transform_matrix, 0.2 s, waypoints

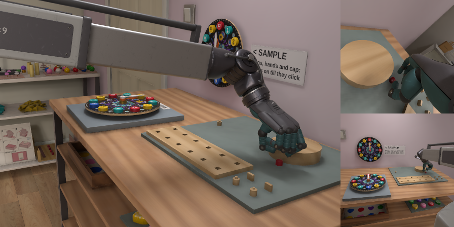R 786 -260 32, 0 -3 -100, 23 -97 3, 9, tips 18 28 104, 18 67 105, 6 36 87, -9 31 79, -18 32 70. Base. Camera 137 -738 350, 55 79 -27, 82 -57 2
matrix: 0.973 0.233 0.001 0.786 0.233 -0.972 -0.030 -0.260 -0.006 0.029 -1.000 0.032; gripper: 0.009; thumb: 0.018 0.028 0.104; index: 0.018 0.067 0.105; middle: 0.006 0.036 0.087; ring: -0.009 0.031 0.079; little: -0.018 0.032 0.070
base: 0.000 0.000 0.000

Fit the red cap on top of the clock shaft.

matrix: 0.972 0.233 0.002 0.786 0.233 -0.972 -0.030 -0.260 -0.005 0.030 -1.000 0.017; thumb: 0.018 0.027 0.104; ring: -0.009 0.031 0.078
